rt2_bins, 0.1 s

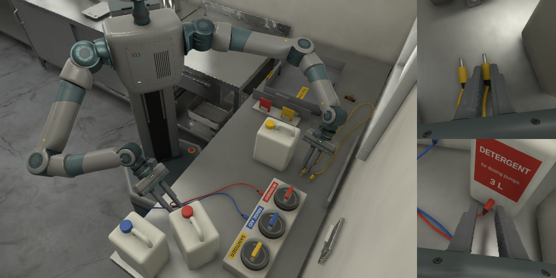R 655 -77 901, 65 40 -65, 53 -85 1, 28. L 641 495 845, 19 -38 -91, -89 -45 0, 12. Base. Camera 1197 -150 1899, -62 23 -75, 35 94 0

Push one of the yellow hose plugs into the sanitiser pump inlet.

0 128 128 138 128 128 128 200 128 128 138 128 128 128 254 128 128 128
